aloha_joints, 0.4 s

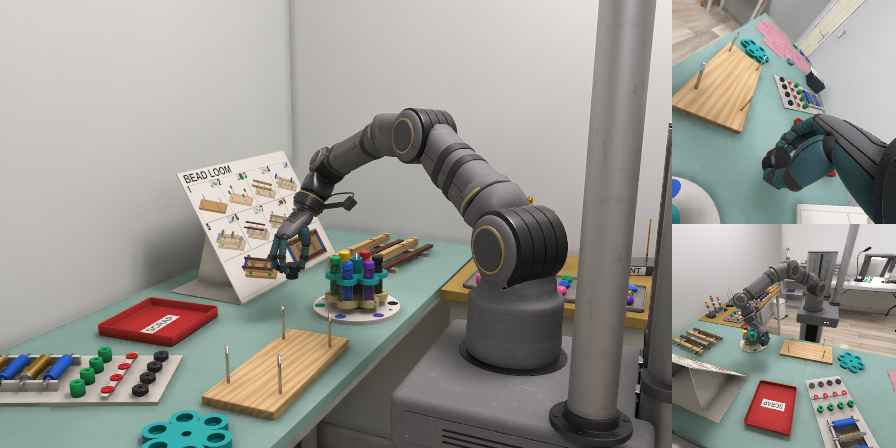R joints 37 53 6 59 32 77 -110, 530 -194 116, 0 0 -100, 40 92 0, 29, tips 13 18 104, 18 58 105, 4 60 105. Torso joints 539. Base. Camera -102 894 501, 43 -87 -23, -90 -44 -1
[0.652, 0.930, 0.112, 1.031, 0.561, 1.344, -1.917, 0.36, 0.013, 0.018, 0.104, 0.018, 0.058, 0.105, 0.004, 0.060, 0.105, 0.539, 0.000, 0.000, 0.000]

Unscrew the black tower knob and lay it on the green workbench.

[0.582, 1.057, 0.132, 1.054, 0.592, 1.136, -1.894, 0.17, 0.014, 0.031, 0.101, 0.018, 0.051, 0.103, 0.003, 0.054, 0.104, 0.539, 0.000, 0.000, 0.000]
